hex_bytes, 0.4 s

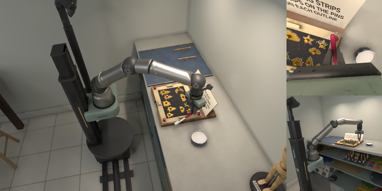R 210 935 785, 0 100 0, 52 0 -85, 13. Base. Camera 1010, -6 71 70, 100 8 0

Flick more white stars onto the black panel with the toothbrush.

6F28687FA7D47D1650FFF800800800
